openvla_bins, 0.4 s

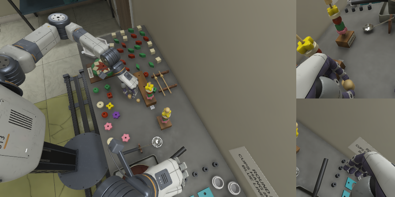R 43 221 442, 1 45 89, 93 -34 16, 70, tips 15 5 124, 21 89 126, 4 90 126, -12 90 121, -28 92 108. L -101 -19 789, -9 65 75, -92 -34 19, 9, tips 15 -31 124, 16 -67 125, 6 -44 73, -10 -40 65, -21 -39 59. Camera 773, -1 -45 -89

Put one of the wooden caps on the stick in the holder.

128 128 128 128 128 128 186 128 128 128 128 128 128 128 128 128 128 128 128 128 128 128 160 84 78 128 128 128 14 128 128 128 128 129 128 128 128 127 128 128 127 128 128 127
